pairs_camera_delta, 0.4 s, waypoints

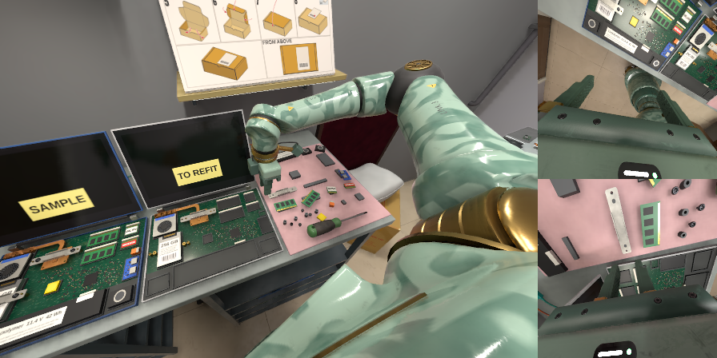R -11 24 552, -1 69 72, 35 68 -65, 27. L -415 136 155, 0 69 72, 81 -42 41, 110. Base. Head -36 46. Camera 478, 0 -69 -72

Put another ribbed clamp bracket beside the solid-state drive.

R: position x=+56 y=-4 z=+25 rotation rx=-0.1 ry=+0.4 rz=-0.3 | L: position x=+0 y=+0 z=+0 rotation rx=+0.0 ry=-0.1 rz=+0.1 | base forward=+0 left=+0 turn_left=+0.0 | head pan=+0.1 tilt=+0.0
